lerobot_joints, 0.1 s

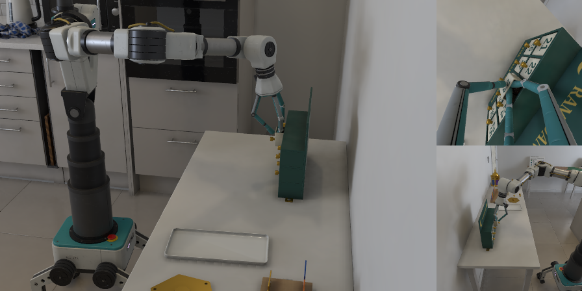R joints 102 36 -108 88 91 -67 56, 727 -179 151, 22 7 -97, 97 -8 21, 7, tips 0 -15 193, 7 4 199, -7 3 199. Torso joints 356. Base. Camera 695 -1852 879, -9 90 -42, 100 10 0
{"j1.pos": 102.4, "j2.pos": 35.6, "j3.pos": -108.0, "j4.pos": 87.6, "j5.pos": 91.2, "j6.pos": -67.5, "j7.pos": 56.1, "grip.pos": 4, "thumb_x.pos": 0.0, "thumb_y.pos": -14.7, "thumb_z.pos": 193.1, "index_x.pos": 6.5, "index_y.pos": 3.7, "index_z.pos": 199.0, "middle_x.pos": -6.6, "middle_y.pos": 3.4, "middle_z.pos": 199.2, "t1.pos": 355.6, "forward.pos": 0.0, "left.pos": 0.0, "turn_left.pos": 0.0}

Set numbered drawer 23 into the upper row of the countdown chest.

{"j1.pos": 102.4, "j2.pos": 35.6, "j3.pos": -108.0, "j4.pos": 87.6, "j5.pos": 91.2, "j6.pos": -67.5, "j7.pos": 56.1, "grip.pos": 8, "thumb_x.pos": 0.0, "thumb_y.pos": -20.7, "thumb_z.pos": 197.1, "index_x.pos": 7.5, "index_y.pos": 4.2, "index_z.pos": 199.2, "middle_x.pos": -8.6, "middle_y.pos": 5.5, "middle_z.pos": 200.2, "t1.pos": 355.6, "forward.pos": 0.0, "left.pos": 0.0, "turn_left.pos": 0.0}
